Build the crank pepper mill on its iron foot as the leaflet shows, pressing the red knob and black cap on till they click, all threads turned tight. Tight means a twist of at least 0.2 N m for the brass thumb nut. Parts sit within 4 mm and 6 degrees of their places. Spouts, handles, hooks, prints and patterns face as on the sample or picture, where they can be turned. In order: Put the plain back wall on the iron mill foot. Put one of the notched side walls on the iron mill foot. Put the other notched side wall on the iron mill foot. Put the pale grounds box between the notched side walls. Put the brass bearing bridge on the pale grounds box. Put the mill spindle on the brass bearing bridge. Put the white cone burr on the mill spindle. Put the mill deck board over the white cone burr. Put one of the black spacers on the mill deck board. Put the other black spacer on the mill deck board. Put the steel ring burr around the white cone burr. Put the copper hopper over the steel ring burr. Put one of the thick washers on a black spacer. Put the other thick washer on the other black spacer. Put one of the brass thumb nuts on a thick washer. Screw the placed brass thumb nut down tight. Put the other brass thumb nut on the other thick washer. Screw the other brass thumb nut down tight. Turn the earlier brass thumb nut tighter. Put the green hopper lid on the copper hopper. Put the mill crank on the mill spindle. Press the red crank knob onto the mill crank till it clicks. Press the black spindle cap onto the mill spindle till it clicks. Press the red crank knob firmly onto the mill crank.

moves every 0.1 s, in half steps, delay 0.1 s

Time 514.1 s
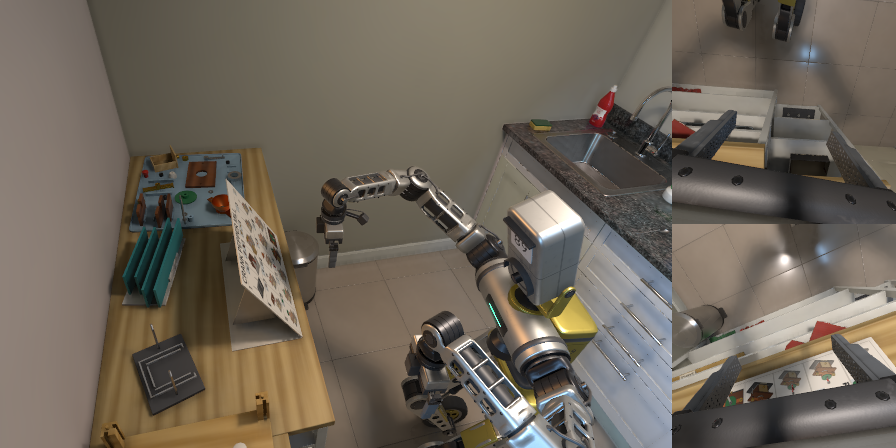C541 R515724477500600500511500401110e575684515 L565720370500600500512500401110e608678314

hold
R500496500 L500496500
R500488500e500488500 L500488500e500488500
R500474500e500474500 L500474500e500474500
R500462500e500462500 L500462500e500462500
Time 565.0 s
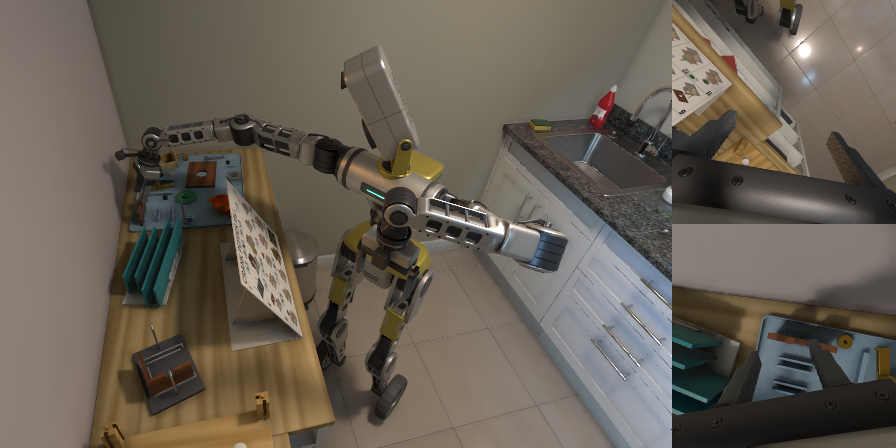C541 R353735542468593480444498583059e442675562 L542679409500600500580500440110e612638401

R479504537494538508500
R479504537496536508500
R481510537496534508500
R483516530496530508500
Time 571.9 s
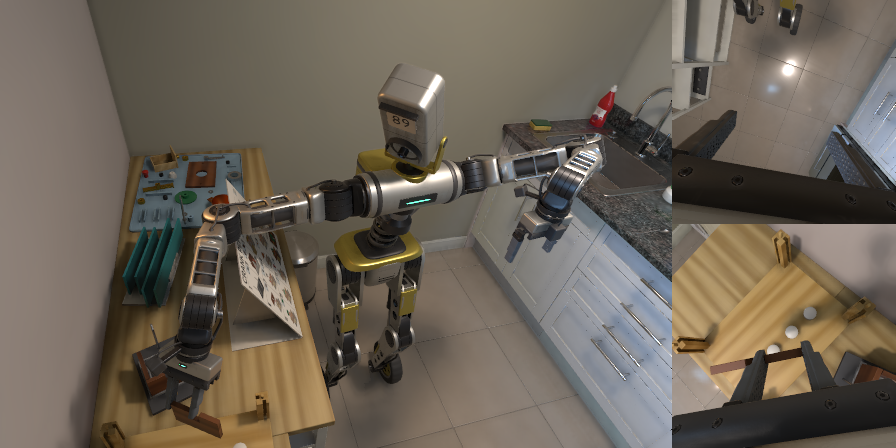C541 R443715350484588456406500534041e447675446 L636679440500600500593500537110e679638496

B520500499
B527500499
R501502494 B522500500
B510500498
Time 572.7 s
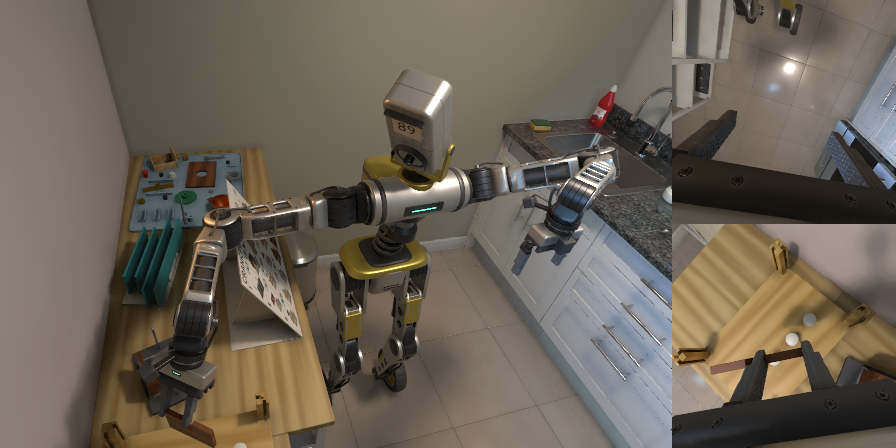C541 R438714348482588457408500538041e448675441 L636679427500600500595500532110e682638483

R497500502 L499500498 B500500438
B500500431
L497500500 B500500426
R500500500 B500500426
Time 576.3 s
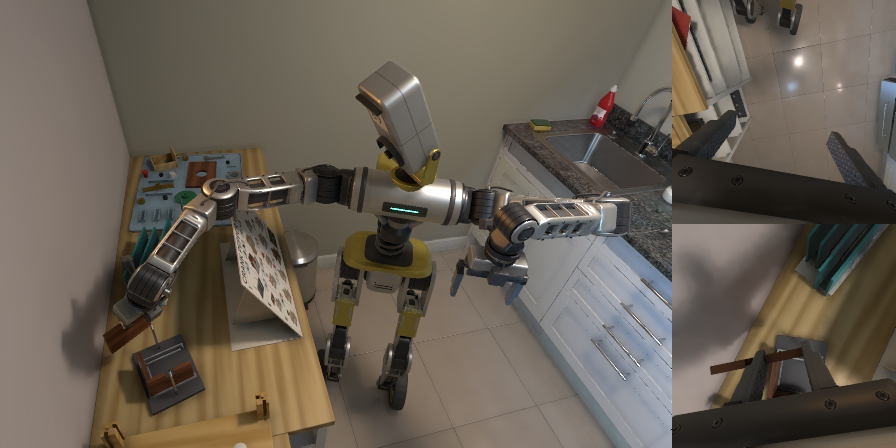C541 R403716406463588529562500579041e443667460 L596679403500600500599500486110e661638431

R540524523500538500500
R538530522501536498500
R531548519501528498500
R521566511500518500500
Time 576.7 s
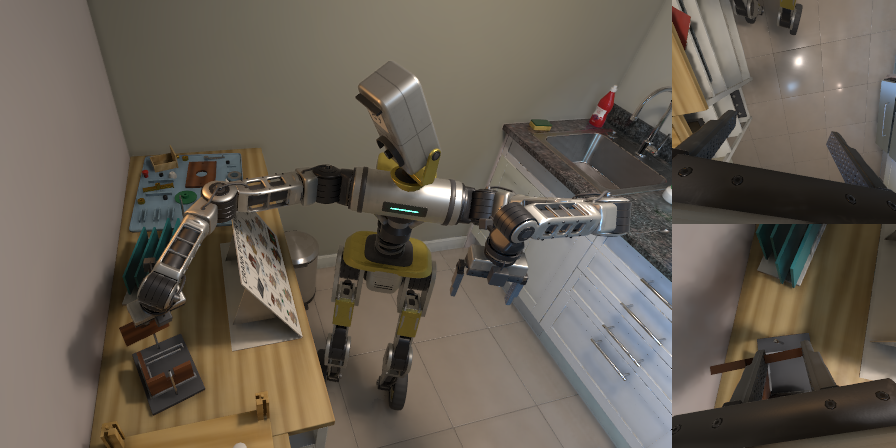C541 R411721411472588538580500560041e443669461 L596679403500600500599500486110e661638431

R511582506500510500500
R504586502
R500566500
R501538498
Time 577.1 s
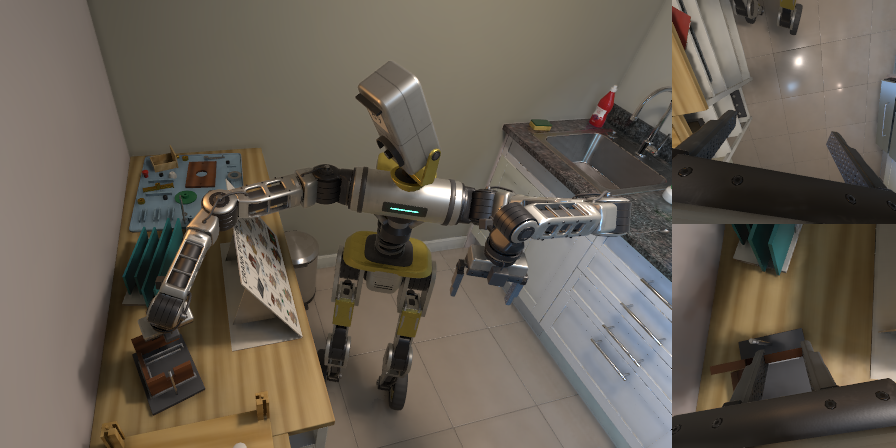C541 R413738412475588540584500554041e443676460 L596679403500600500599500486110e661638431

R501514498
hold
hold
Re500490496
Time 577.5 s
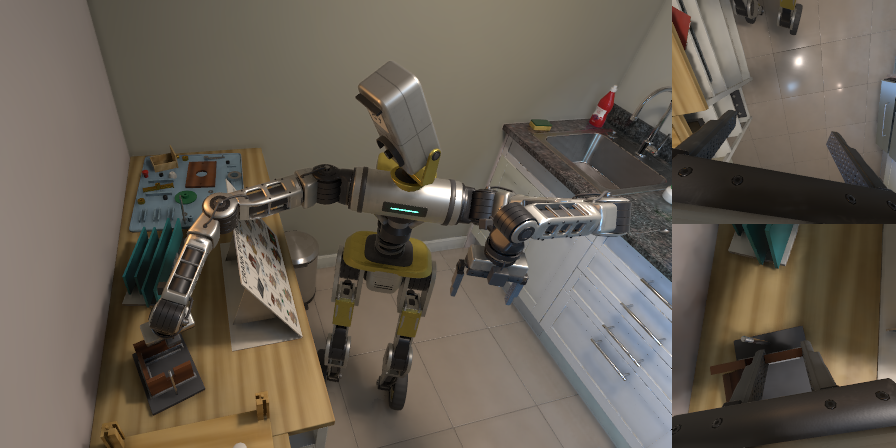C541 R414741412474588539584500555041e443678459 L596679403500600500599500486110e661638431

Re500480496
Re503478495 Le498498499
Re505478494
R500500500e506474492
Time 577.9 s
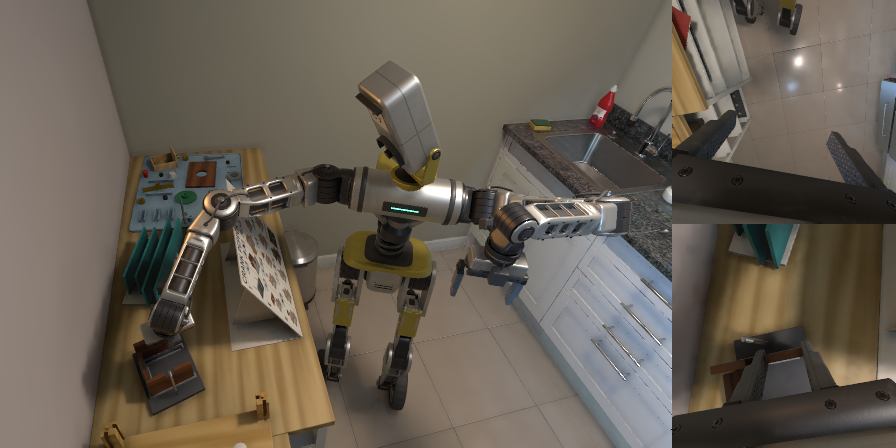C541 R414741412474588539584500555041e444675458 L596679403500600500599500486110e661638431

Re506476492
Re506480492
Re506482492
hold
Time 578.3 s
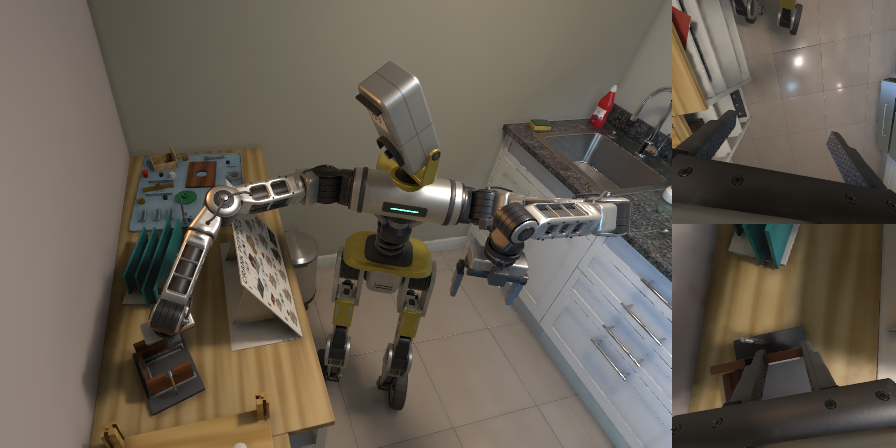C541 R414741412474588539584500555041e445670457 L596679403500600500599500486110e661638431

hold
hold
hold
R501508498
R502514496
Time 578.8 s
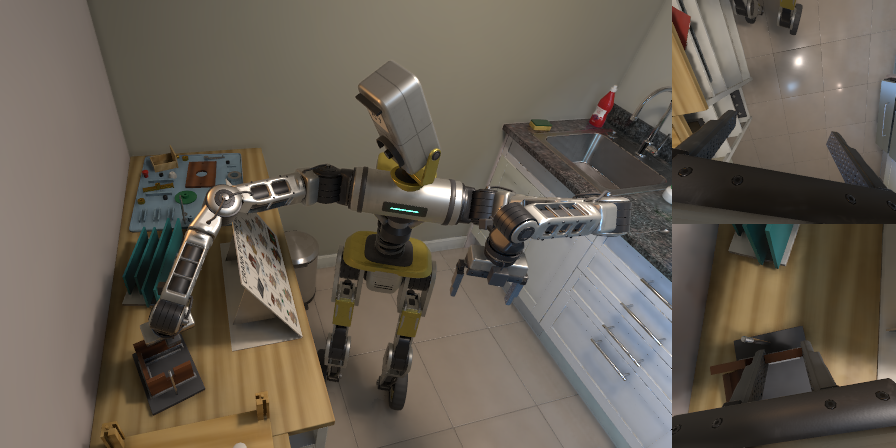C541 R414742412474588539584500555041e445668456 L596679403500600500599500486110e661638431

R502516496
R504514497e500512500
R503512499e497516501
R500510500e498514499
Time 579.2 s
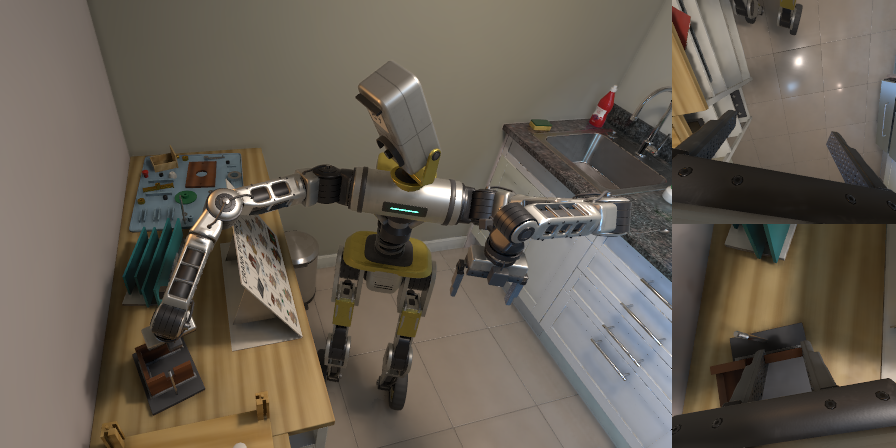C541 R414745411475588539584500555041e446670455 L596679403500600500599500486110e661638431

hold
hold
hold
R500504500
R500508500
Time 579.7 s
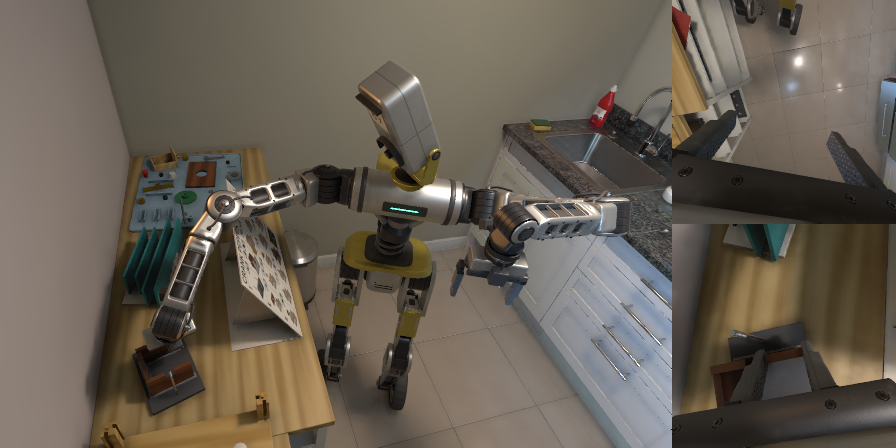C541 R414746411474588539584500555041e446672455 L596679403500600500599500486110e661638431

hold
hold
R500502500500500500511
hold
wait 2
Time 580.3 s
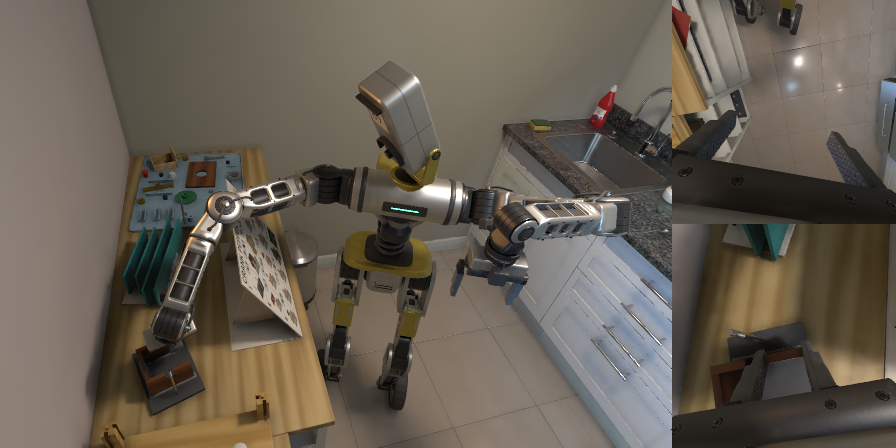C541 R414746411474588540584500555041e446673455 L596679403500600500599500486110e661638431

hold
hold
R500488500
R500466500
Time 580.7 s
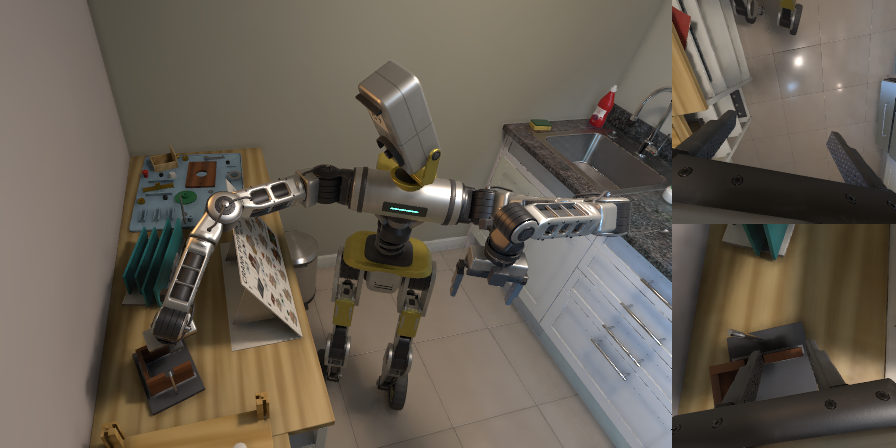C541 R414747411474588540584500555052e446673455 L596679403500600500599500486110e661638431

R500438500
R499410502
R487412516
R467440541
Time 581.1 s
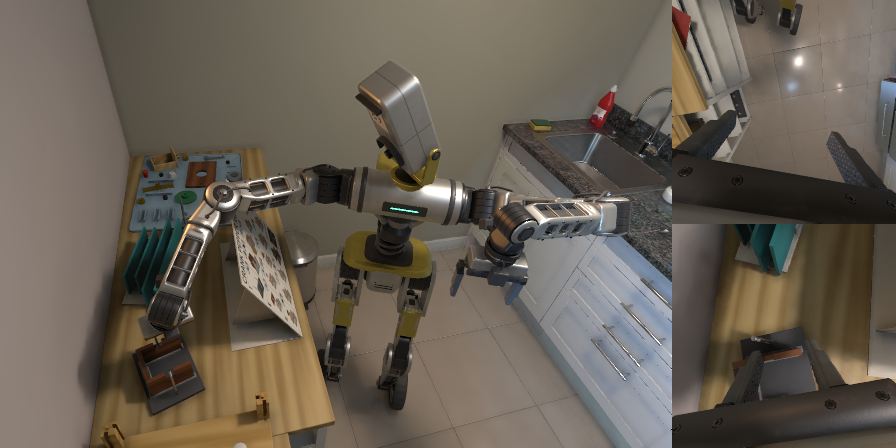C541 R414732412474588539584500555052e445667458 L596679403500600500599500486110e661638431

R449472568
R437490582
R438498580
R445500570
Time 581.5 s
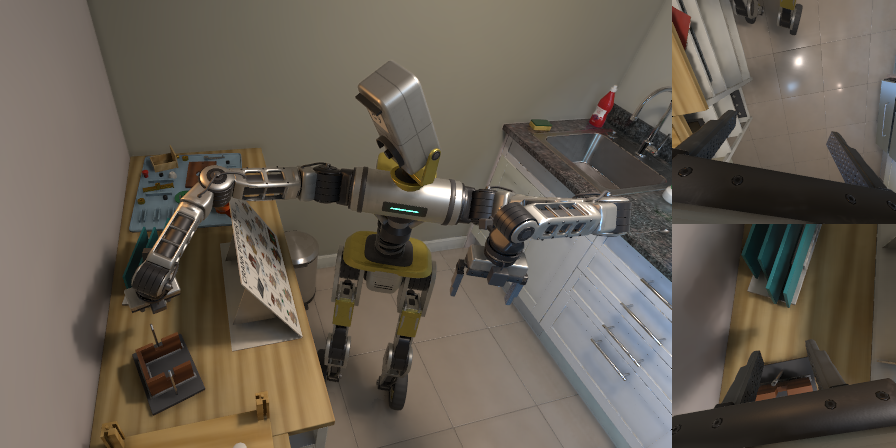C541 R403726426475588539584500555052e439665470 L596679403500600500599500486110e661638431

R462500550
R483498525
R495498504
hold
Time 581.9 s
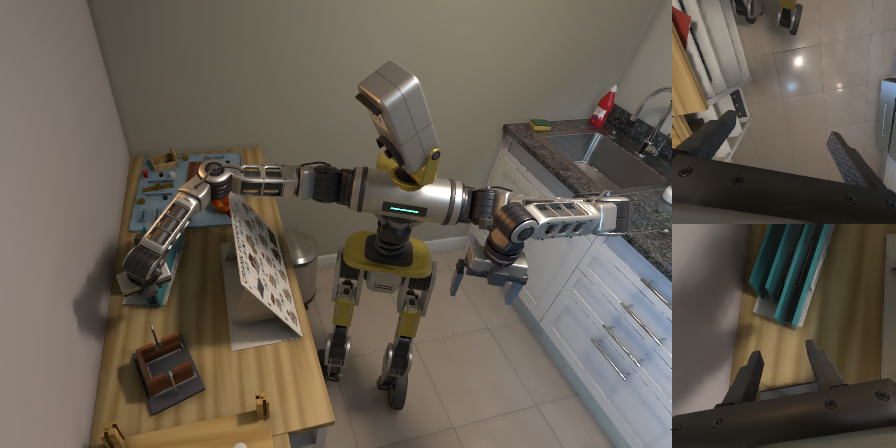C541 R396726435474588539584500555052e436667480 L596679403500600500599500486110e661638431

hold
hold
B500500501
B500500509
B500500524
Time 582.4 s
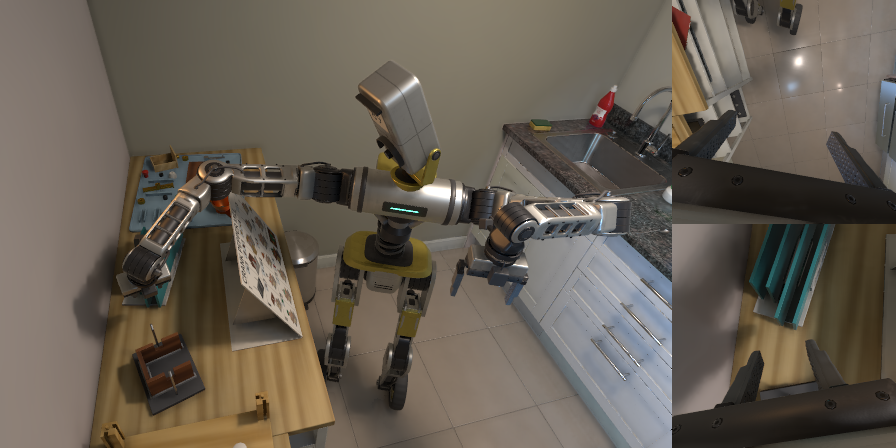C541 R396726434474588539584500555052e436667479 L596679403500600500599500487110e662638431

R502500496 B500500540
L504500500 B500500554
B500500564
R503500499 B500500570
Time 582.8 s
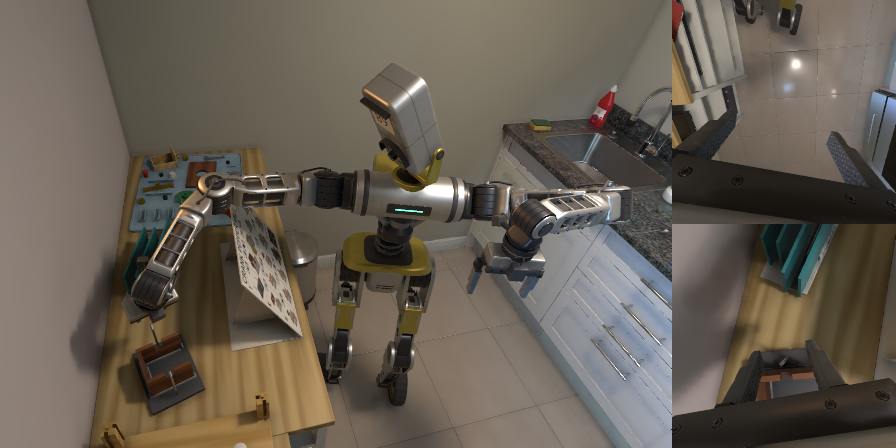C541 R406726413469588536576500565052e439667465 L608679408500600500600500499110e668638442

B500500570
R501500498 B500500565
B500500555
R499500501 B500500543
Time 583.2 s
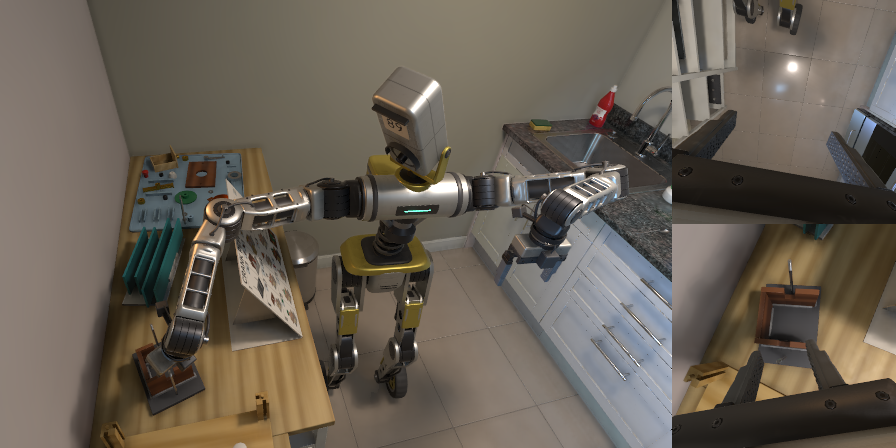C541 R427726382463588529561500579052e449667440 L626679419500600500598500519110e678638464

R497500503 B500500527
R497500503 L497500500 B499500511
R495500504 L496500498 B492500501
B479500499
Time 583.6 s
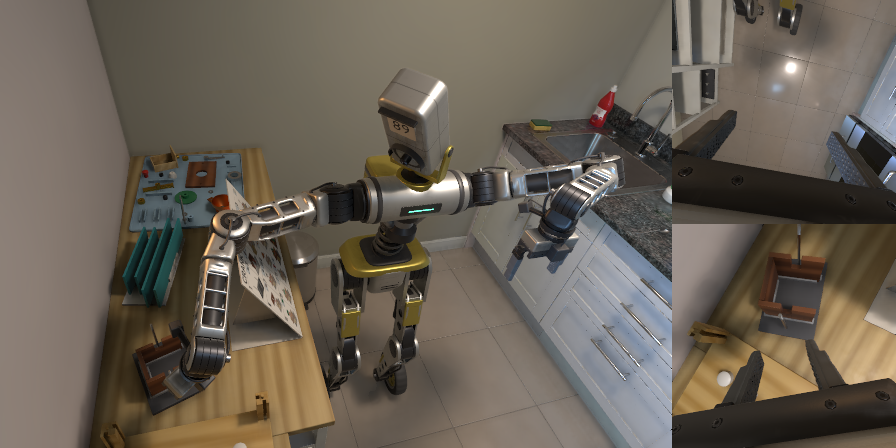C541 R435726374461588527556500583052e455667430 L631679423500600500597500526110e681638474

B464500500
B452500500
R500498503 B444500500
B439500501
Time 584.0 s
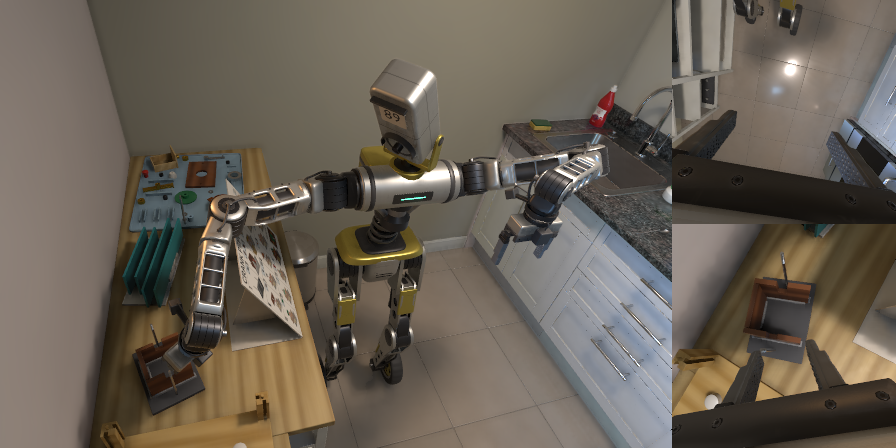C541 R430726390461588527556500583052e451667444 L627679439500600500597500526110e677638486

B438500501
B441500500
B447500500
R500502497 B456500500
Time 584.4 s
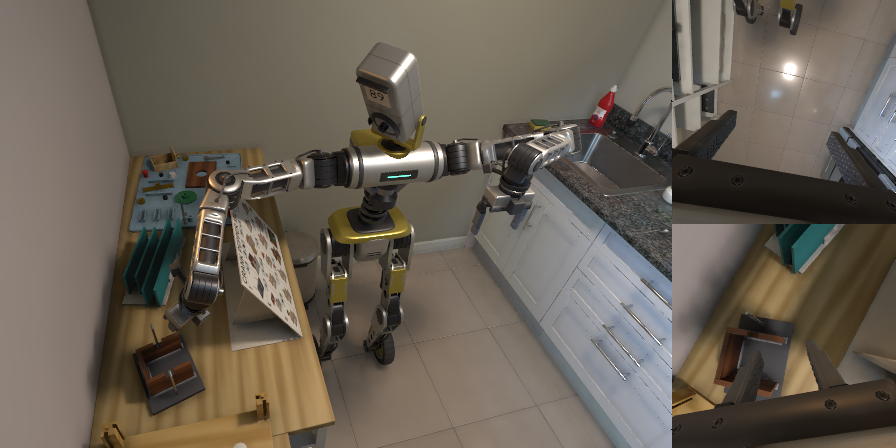C541 R424726415461588526556500583052e444667469 L620679464500600500597500526110e670638512

B469500501
B483500500
B495500496
B500500484
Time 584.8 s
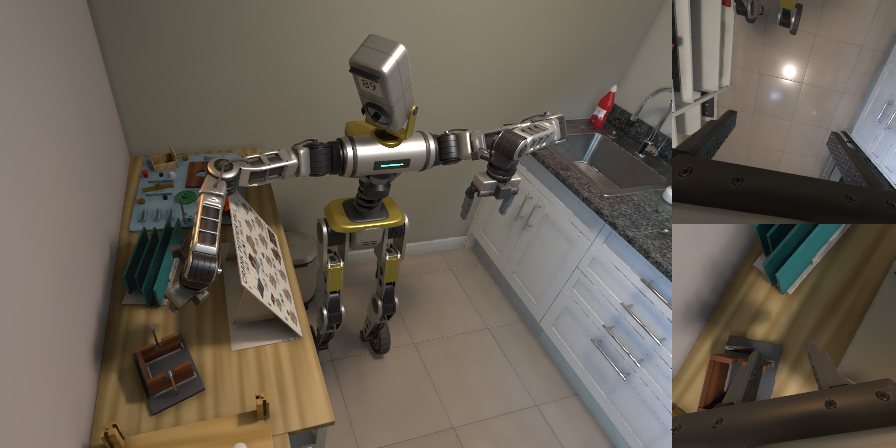C541 R421726427461588526556500583052e440667483 L617679476500600499597500526110e667638526

B501500467
R495500504500502500500 B500500451
B500500440
L499500499 B500500435
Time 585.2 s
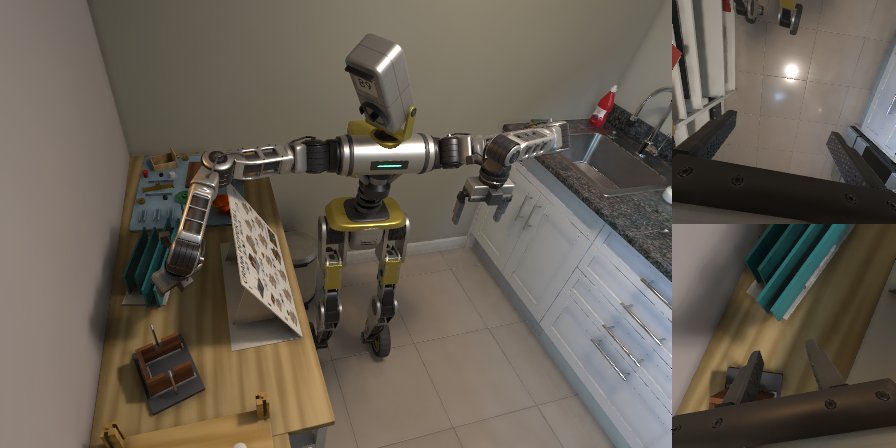C541 R408726441464588531565500576052e435667492 L608679468500600500599500515110e664638516

R500500500 B500500438
B499500448
B499500463
B500500481
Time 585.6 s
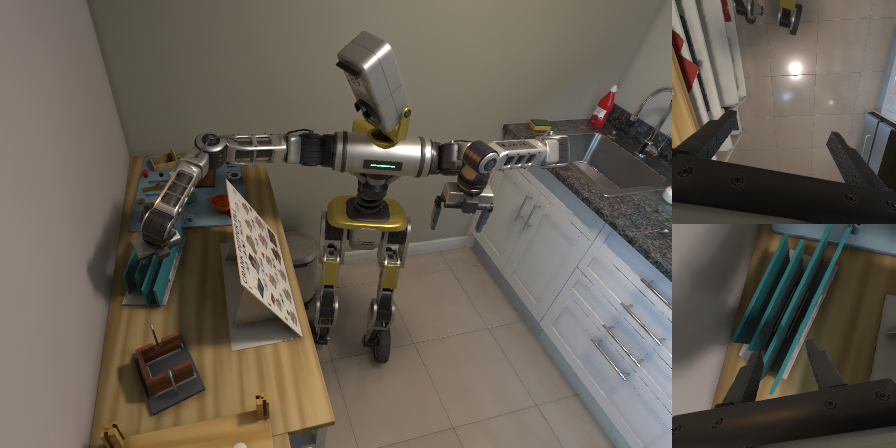C541 R391726467470588536577500564052e426667514 L593679460500600500600500498110e656638496

R502500497
R503500495 L503500499 B500500500
B500500498
B500500494
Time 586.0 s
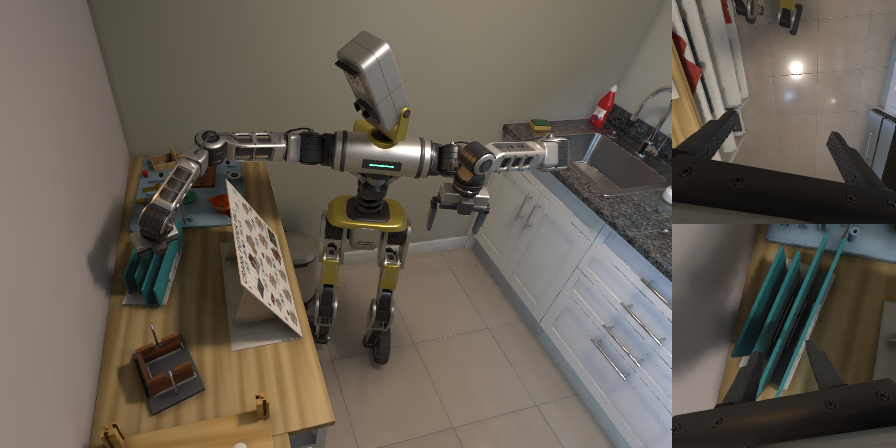C541 R390726470471588537578500562052e425667518 L592679459500600500600500496110e654638493

B500500492
B500500491
B500500490
B500500489
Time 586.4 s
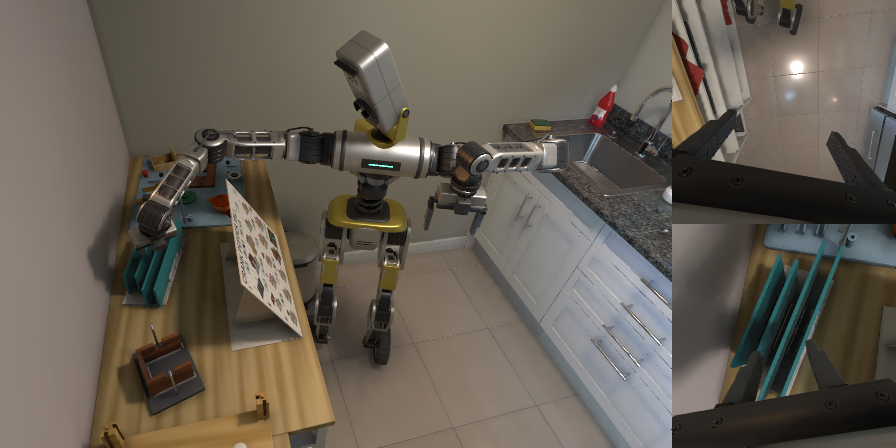C541 R388726474472588538580500560052e424667521 L589679458500600500600500494110e653638491

B500500487
B500500486
B500500485
B500500484
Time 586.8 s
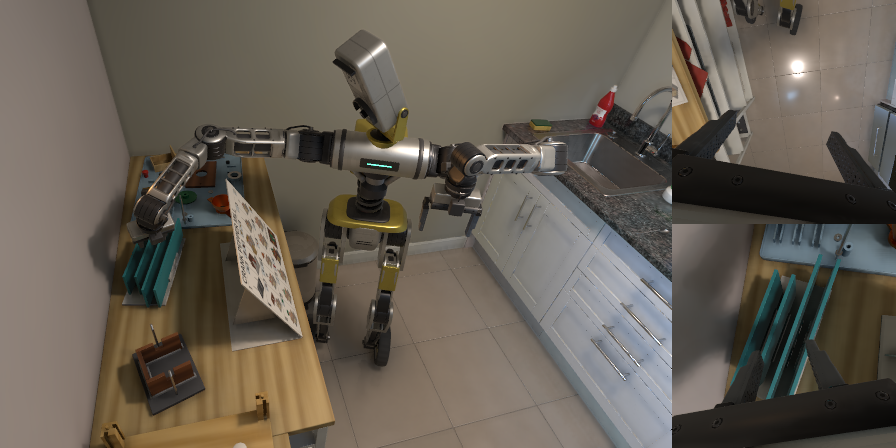C541 R385726480473588539582500557052e423667526 L586679457500600500599500490110e650638487

B500500483
B500500483
B500500482
B500500482
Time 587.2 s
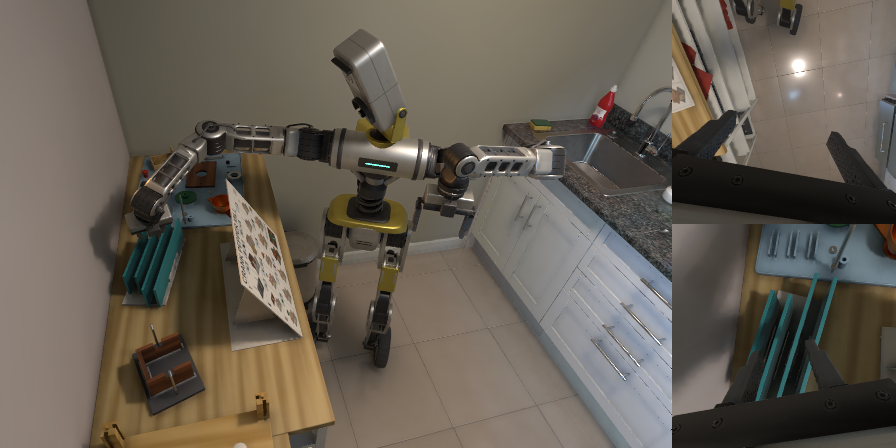C541 R381726489475588540585500553052e422667532 L581679455500600500599500485110e647638482

B500500482
B500500483
B500500483
B500500483
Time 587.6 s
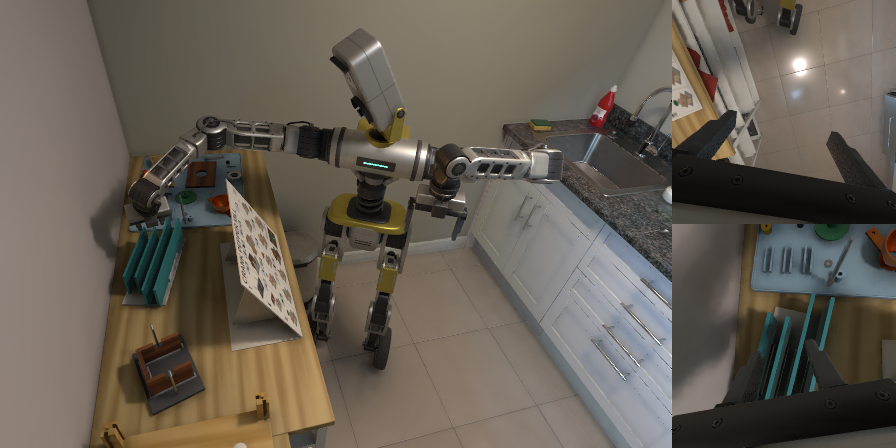C541 R378726498477588541587500548052e421667539 L576679454500600500598500480110e643638477

B500500483
B500500484
B500500485
B500500487
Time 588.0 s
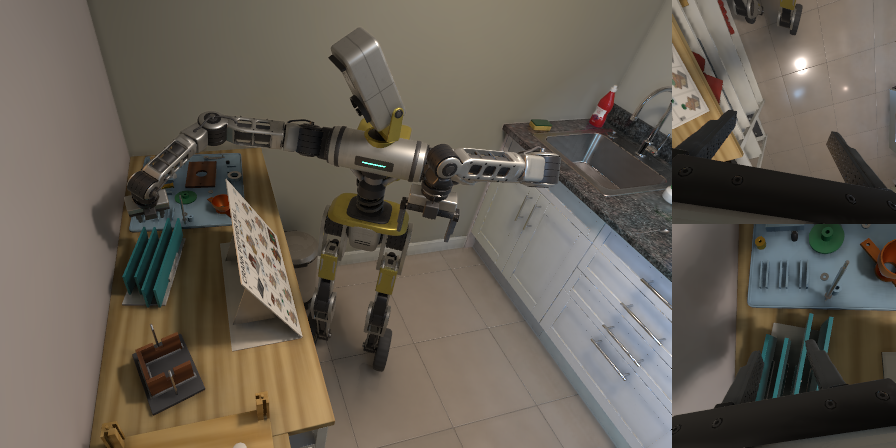C541 R376726507479588542590500544052e421667546 L571679452500600500597500475110e640638473

B500500488
B500500489
B500500490
B500500492
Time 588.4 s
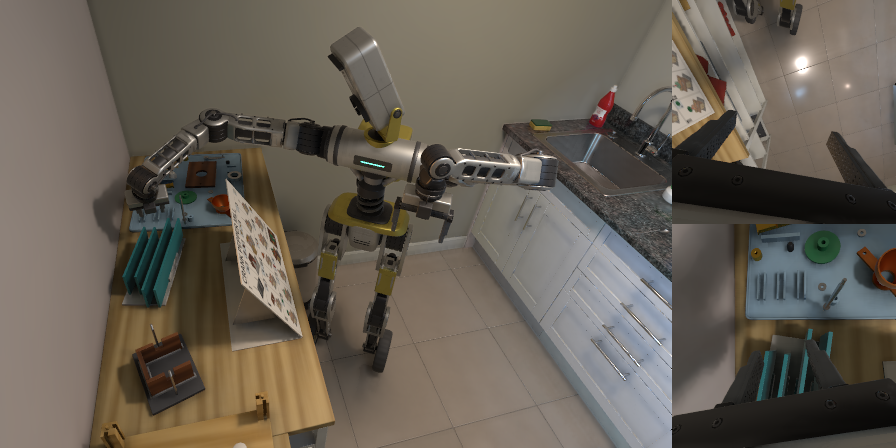C541 R374726513481588543591500541052e421667550 L567679452500600500596500472110e637638469

B500500494
B500500495
hold
hold
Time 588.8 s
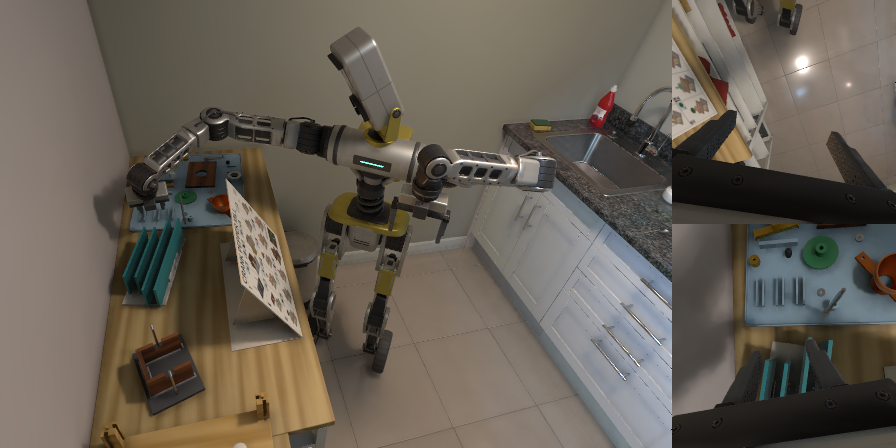C541 R374726516482588543592500539052e421667553 L566679452500600500595500470110e635638468

B500500499
hold
B500500498
hold
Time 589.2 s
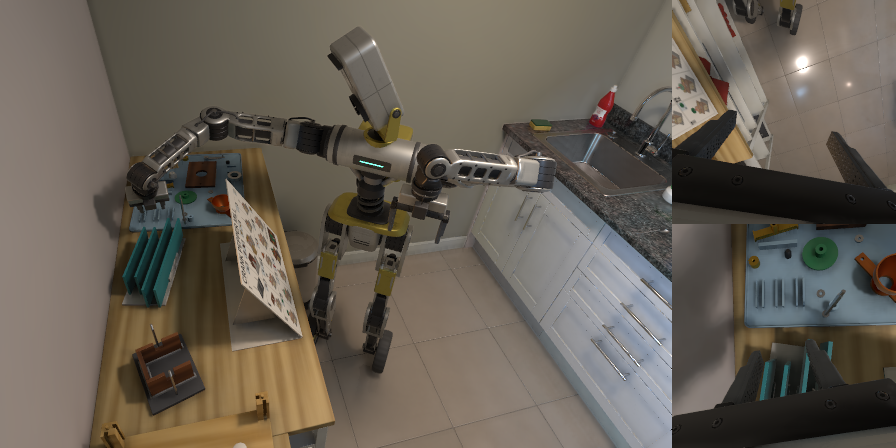C541 R374726516482588543592500539052e421667553 L565679452500600500595500470110e635638468

B500500497
B500500497
B500500496
B500500496
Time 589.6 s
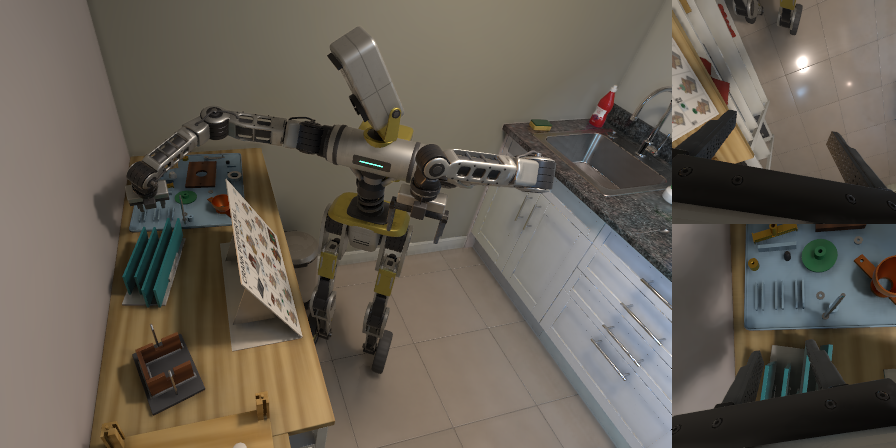C541 R373726518482588544592500538052e421667554 L565679451500600500595500469110e634638467

B500500495
B500500494
B500500494
B500500494
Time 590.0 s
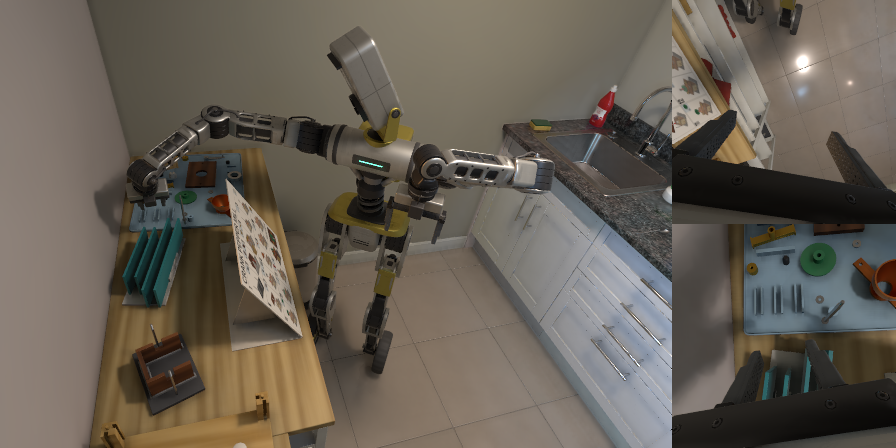C541 R373726521483588544593500537052e421667556 L563679451500600500595500467110e633638466

B500500493
B500500493
B500500493
B500500492
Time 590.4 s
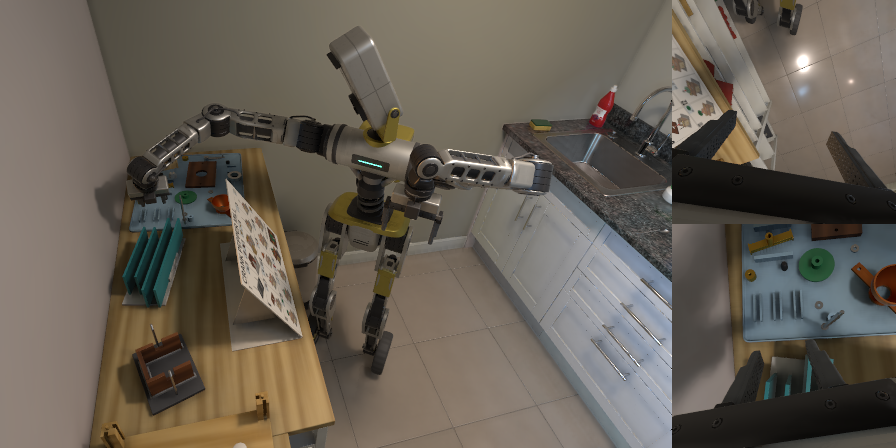C541 R372726524484588544594500535052e421667559 L561679451500600500594500465110e631638464

B500500491
B500500491
B500500492
B500500492
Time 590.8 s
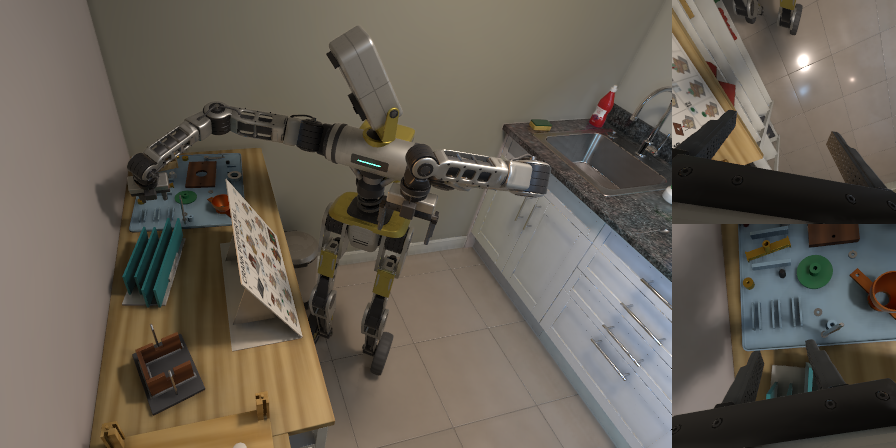C541 R372726529485588545595500533052e421667562 L558679451500600500593500463110e629638462

B500500491
B500500491
B500500491
B500500491
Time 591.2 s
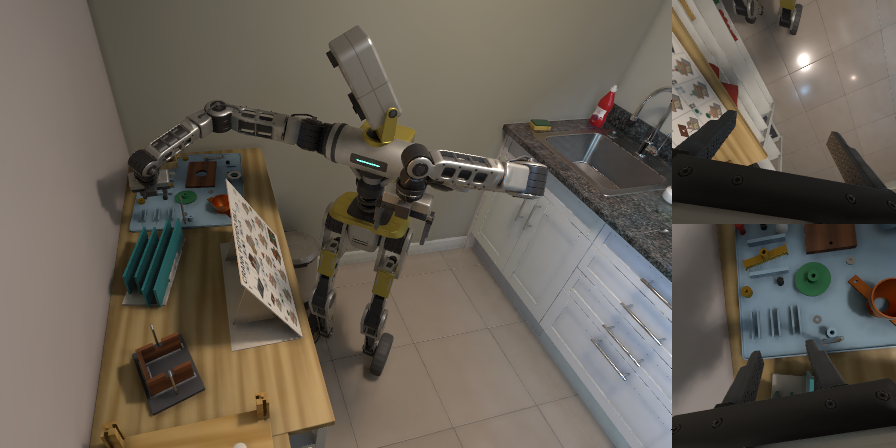C541 R371726533486588545595500530052e422667566 L556679451500600500592500461110e626638460

B500500491
B500500491
B500500491
B500500491
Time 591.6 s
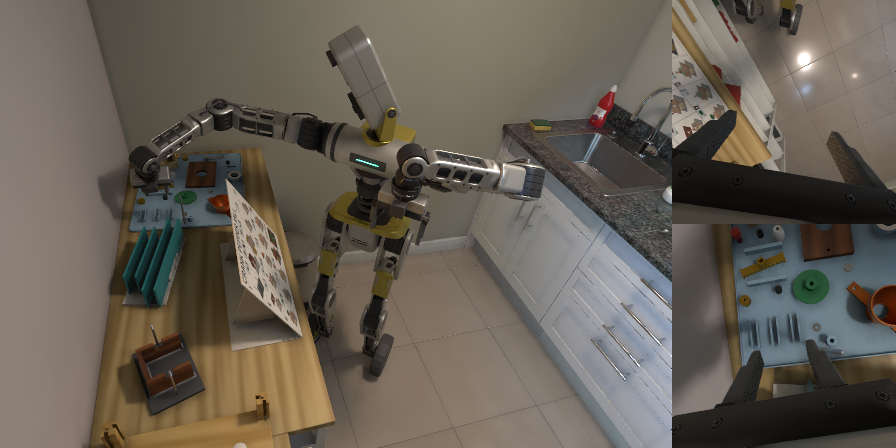C541 R371726538487588545596500528052e422667569 L553679451500600500591500458110e624638458

B500500491
B500500492
B500500492
B500500492
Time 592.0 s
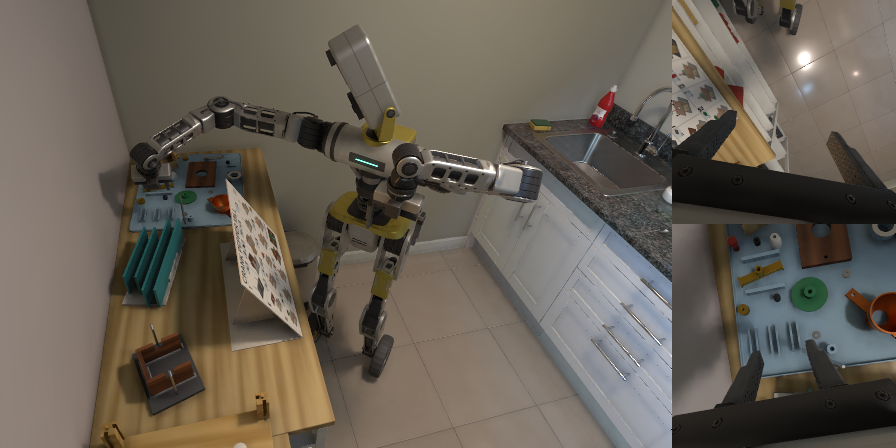C541 R371726543488588546597500525052e423667572 L551679451500600500590500456110e622638456

B500500492
B500500493
B500500494
B500500494
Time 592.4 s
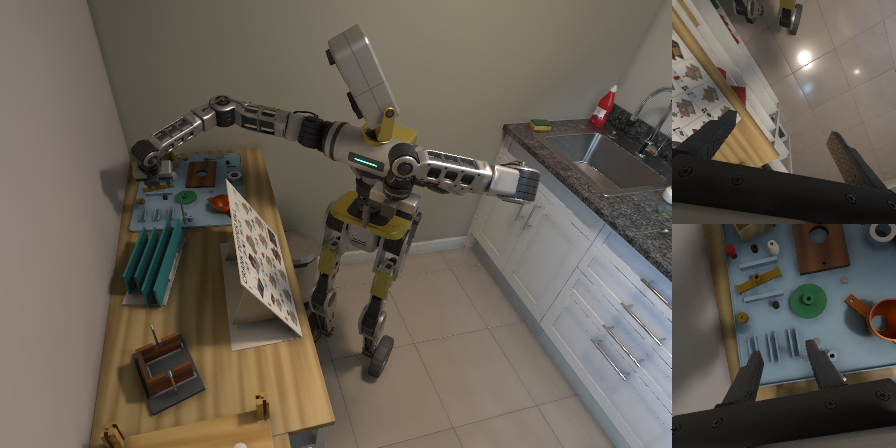C541 R370726547489588546597500523052e423667575 L548679451500600500589500454110e619638455

B500500494
B500500495
B500500496
B500500496
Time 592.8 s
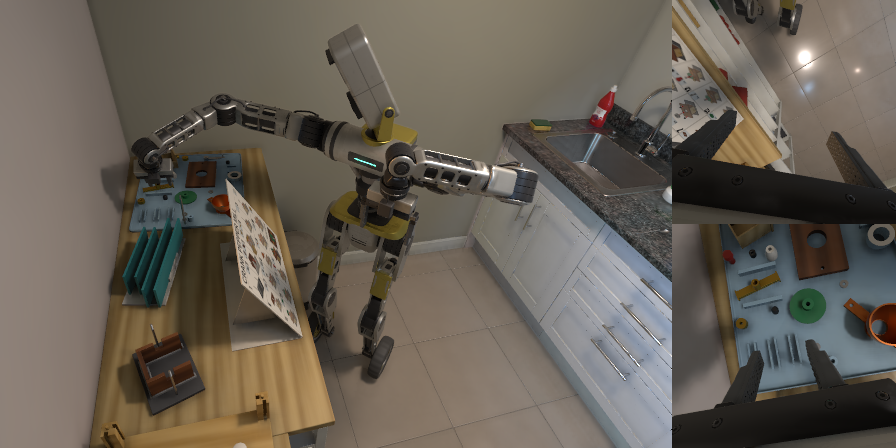C541 R370726550490588546598500521052e424667578 L547679451500600500588500453110e618638454

B500500496
B500500497
B500500498
hold
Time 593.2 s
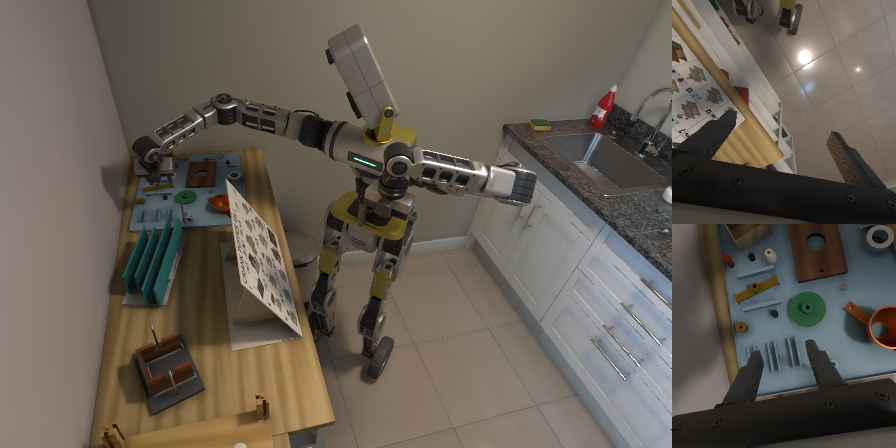C541 R370726552491588546598500520052e424667579 L546679451500600500588500452110e617638453

B500500499
B500500498
B500500491
B500500476
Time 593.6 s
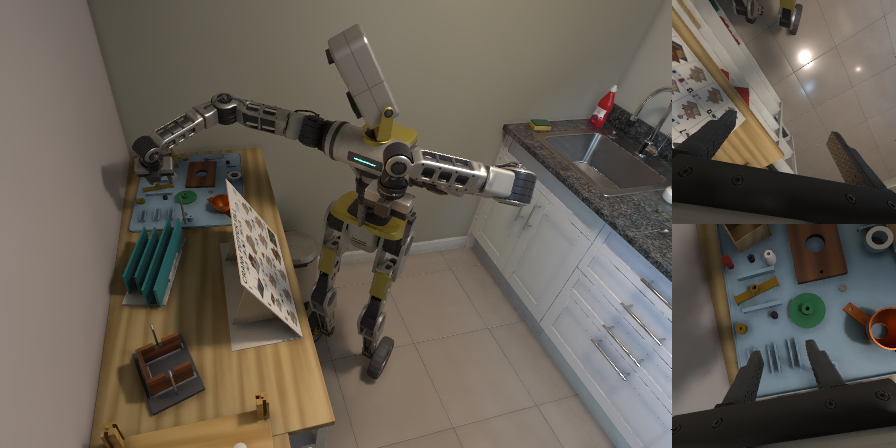C541 R370726553491588546598500520052e424667579 L545679451500600500587500451110e616638453

R500500502 B500500458
R500502504 L498500502 B500500444
R500502504 B500500437
R500500502 L498500500 B500500437
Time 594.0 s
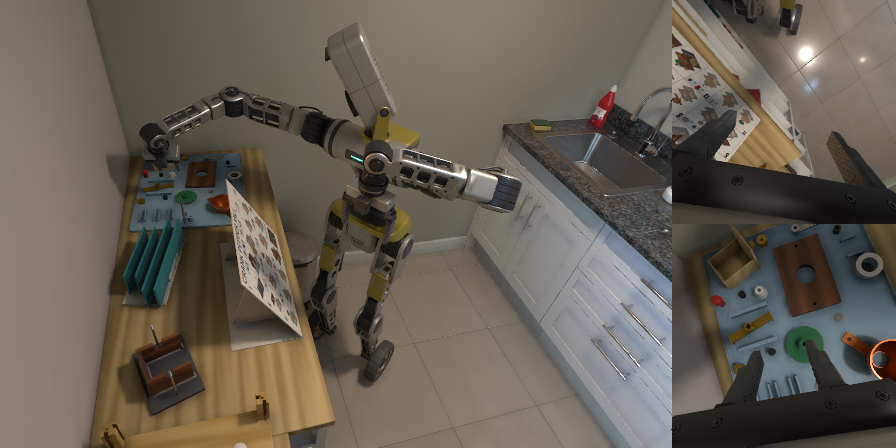C541 R372726577497588547600500507052e428667593 L532679453500600500580500440110e605638446

B500500443
B500500456
B500500474
hold
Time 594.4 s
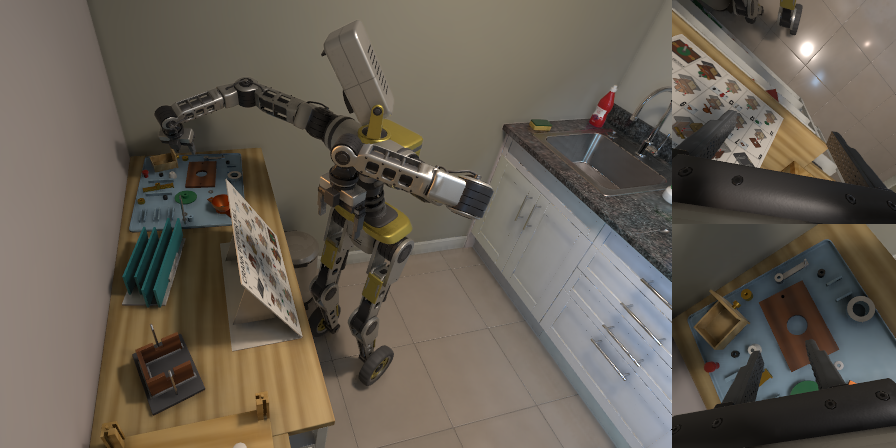C541 R378726604504588547600500491052e437667614 L517679457500600500570500429110e586638439

R499498494 L504500497
hold
hold
hold
